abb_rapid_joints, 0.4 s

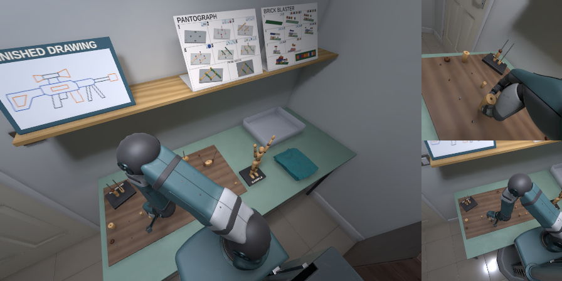R joints -37 53 131 -42 16, 388 277 97, -7 16 -99, 91 41 0, 10, tips 15 29 124, 15 66 125, 7 44 68. Torso joints 755. Base. Head -28 47. Camera 11 136 947, 61 -32 -73, -46 -89 0
MoveAbsJ [-37.0,52.5,131.0,-41.8,16.2], vmax, fine, tool0;
g_MoveTo 10.4;
Set_thumb [15.3,29.3,123.7];
Set_index [15.3,65.9,124.5];
Set_middle [6.6,43.7,67.5];
Set_torso [755.2];
Set_base [0.0,0.0,0.0];
Set_head [-27.5,46.8];

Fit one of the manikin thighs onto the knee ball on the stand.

MoveAbsJ [-36.5,47.4,119.4,-25.0,16.1], vmax, fine, tool0;
g_MoveTo 0.0;
Set_thumb [15.5,37.3,121.6];
Set_index [16.4,57.8,122.4];
Set_middle [6.6,43.7,64.5];
